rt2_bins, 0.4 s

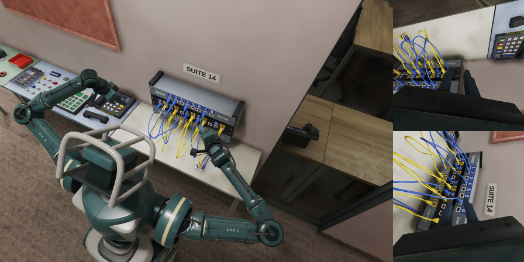R 441 -133 1096, 66 66 -37, 11 41 91, 26. L 412 286 1110, 40 -18 -90, 40 92 0, 26. Base. Camera -128 -345 1929, 54 23 -81, 44 -90 4

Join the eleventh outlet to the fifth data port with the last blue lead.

0 114 58 114 71 135 129 196 128 128 128 128 128 128 195 128 128 128
